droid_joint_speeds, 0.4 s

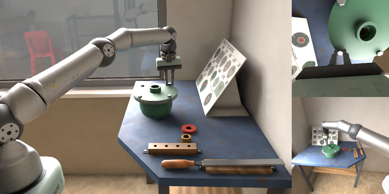R joints 31 69 -20 29 18 82 -47, 636 -431 127, 3 -2 -100, -11 99 -2, 15. Torso joints 519. Camera -461 -428 553, 91 9 -41, 8 -100 -5

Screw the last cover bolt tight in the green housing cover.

[-0.10, 0.03, -0.42, 0.02, 0.39, 0.03, 2.08, 1.00, -0.001]
